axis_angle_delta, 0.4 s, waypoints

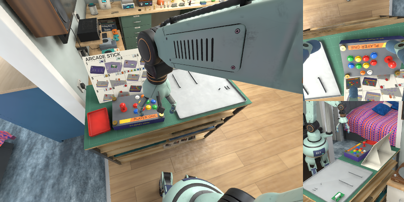R 294 236 276, 0 0 -100, 28 96 -1, 118, tips 0 -68 146, 58 33 147, -58 33 147. Base. Camera 42 219 673, 56 7 -83, 13 -99 0

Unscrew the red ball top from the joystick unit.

position: 3.9 8.6 0.0; rotation: 0.01 0.01 -1.00 31.4; gripper: 8.8; thumb: 0.0 1.1 0.0; index: -1.6 -0.9 0.0; middle: 1.6 -0.9 0.0
